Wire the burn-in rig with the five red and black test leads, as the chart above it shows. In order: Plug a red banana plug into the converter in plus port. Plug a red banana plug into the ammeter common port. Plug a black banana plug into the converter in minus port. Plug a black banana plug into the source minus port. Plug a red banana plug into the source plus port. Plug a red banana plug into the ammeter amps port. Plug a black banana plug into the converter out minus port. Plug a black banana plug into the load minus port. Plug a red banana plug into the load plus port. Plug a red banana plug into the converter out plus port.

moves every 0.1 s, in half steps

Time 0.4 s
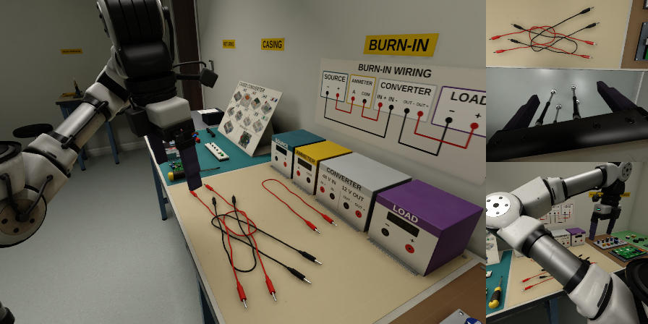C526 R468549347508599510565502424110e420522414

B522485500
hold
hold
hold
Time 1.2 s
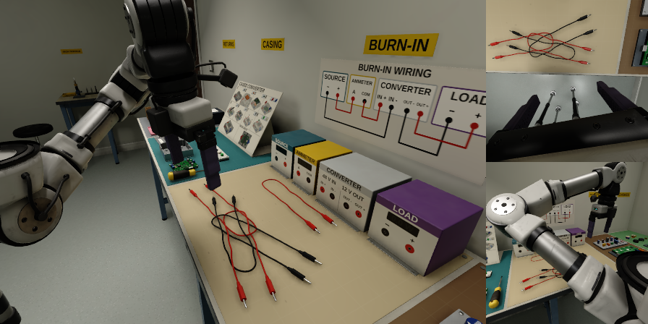C526 R474549348508599509565502424110e426522415

hold
hold
R514510511501508498460
R532524526501518498460
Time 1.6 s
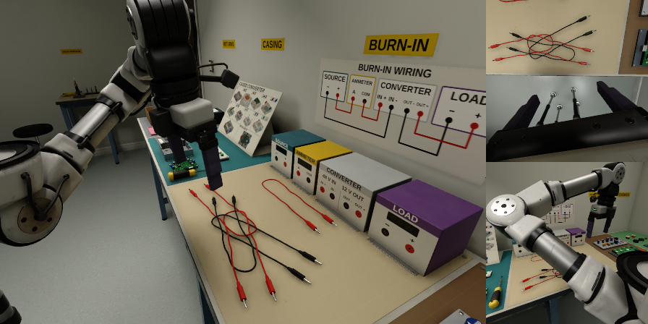C526 R476550349509599510562502422110e427523415

R555540542502534496460e501542521
R570550554503548495500e489538523
R577556562504558491500e475532524
R579556563503562488460e481546526
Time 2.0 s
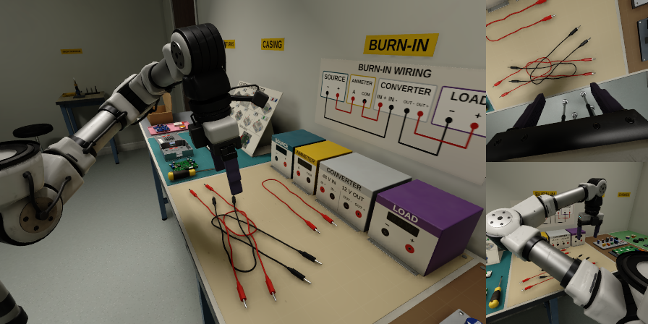C526 R487559358513599508538502407086e425530420

R579556563502564487460
R579556563501564489460
R579558563501566489460
R578558560499566488464
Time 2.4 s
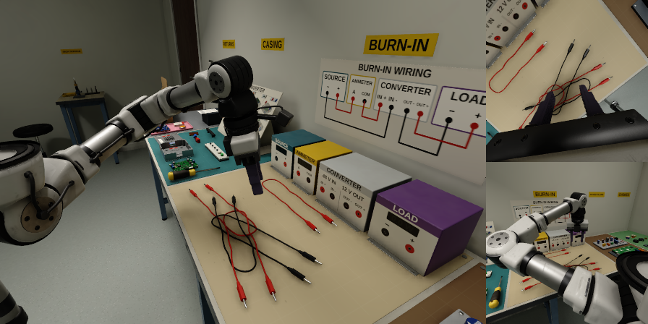C526 R505572372522597498489501401040e425545424

R578558560499566488500
R578558560498566490500
R576556559495566491500
R576558559495564491500
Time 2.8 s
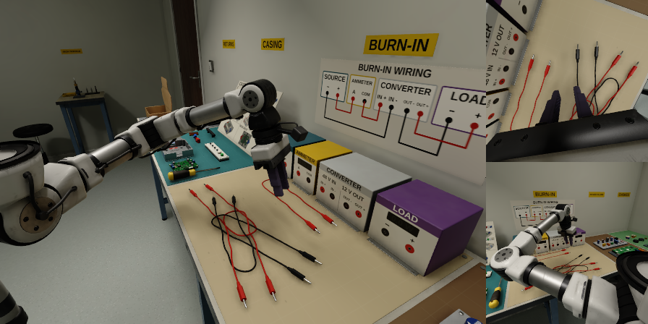C526 R518582383524596486451500413026e427559426

R574558558495564491500
R573560555495564493500
R564560547495558493500
R551560532495550496500
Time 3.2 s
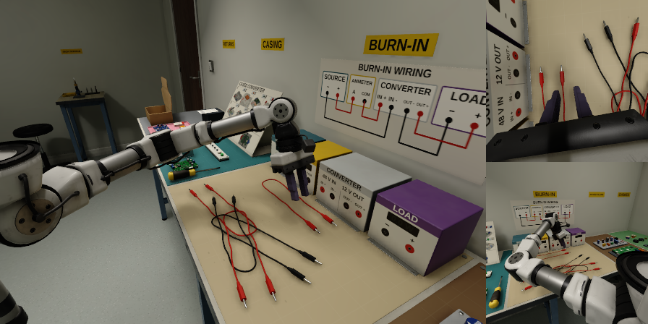C526 R532594393519594472419499442026e436567422

R531550513497532496500
R516536499499514497500
R505520494501504498500
hold
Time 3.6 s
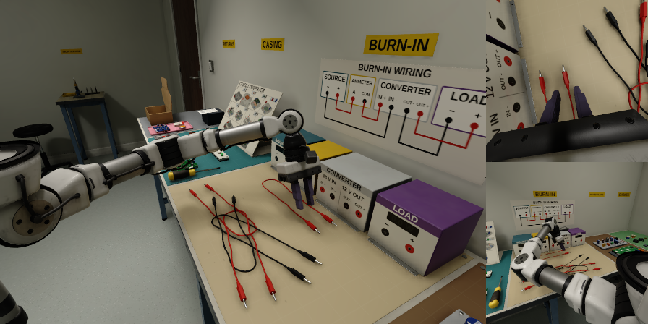C526 R536603394516593468411500455026e440571420

hold
R500500500
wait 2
R504516491
R510532480
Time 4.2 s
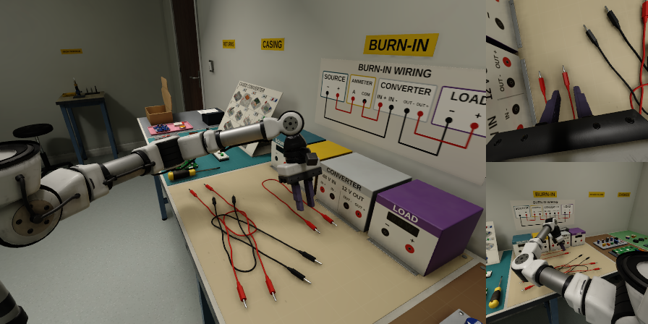C526 R537604393516593468411500455026e440571419

R514546471
R514548471500498500500
R510542478
R506530487
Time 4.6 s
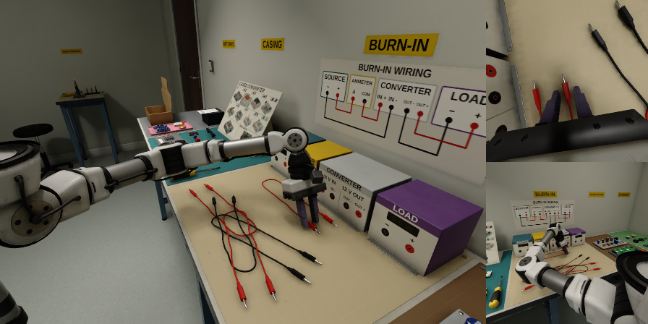C526 R539613388516594468411500454026e442576418

R503514495
hold
R501504498500500500474
hold
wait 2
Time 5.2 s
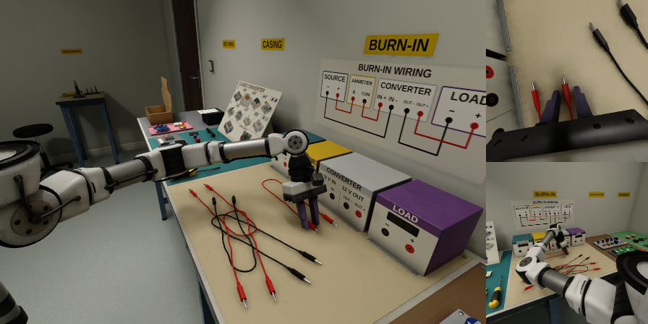C526 R539614388516594468411500454023e442576417

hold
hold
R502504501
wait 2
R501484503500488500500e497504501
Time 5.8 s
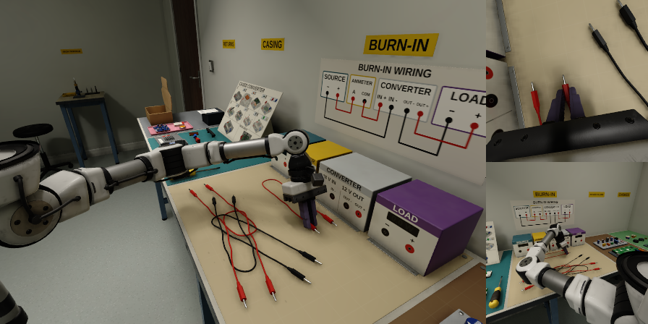C526 R539614388516594468411500454011e442576417

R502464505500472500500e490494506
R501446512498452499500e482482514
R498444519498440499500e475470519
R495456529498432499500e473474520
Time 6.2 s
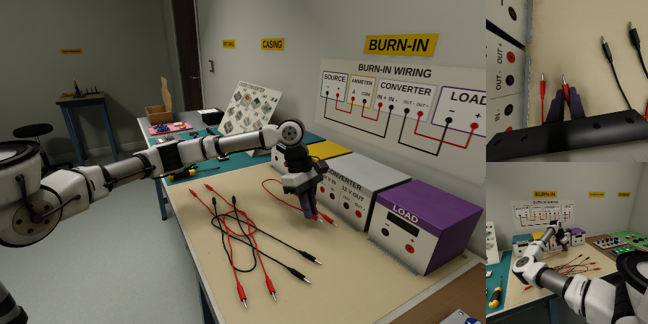C526 R539605390525593474428500431012e439574420

R494472535498432499500e469484518
R492486539497430501500e471494515
R492492540500430500500
R489496541500430500500
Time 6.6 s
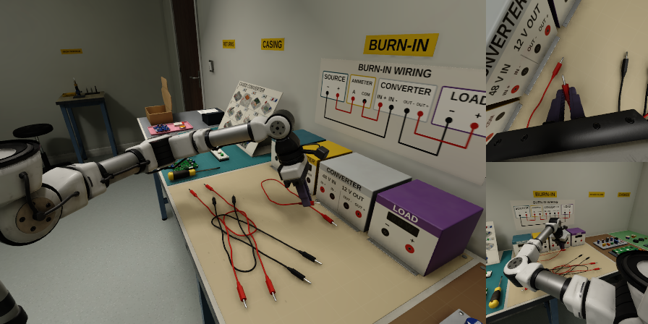C526 R538601398534593488469499405011e433571423

R489496541500430500500
R492498543500430500500
R497502543500432500500
R509510540500436500500
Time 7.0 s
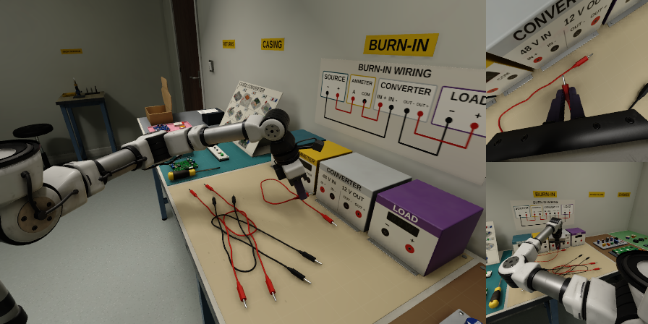C526 R536601406536593506516500401011e430568424

R525518536500444500500
R530518526500464500500
R527512518500482500500
R515504510500494500500
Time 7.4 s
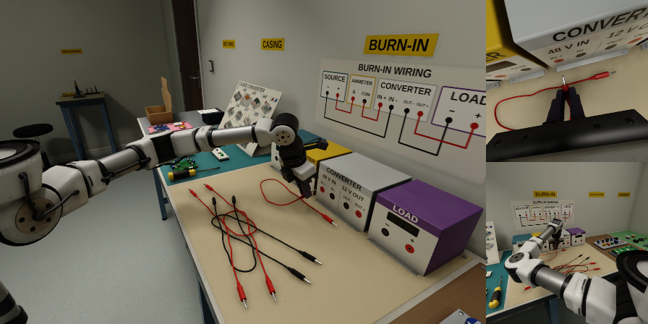C526 R541604412533593516543500410011e436568422

R507500503
R502500501
hold
hold
hold
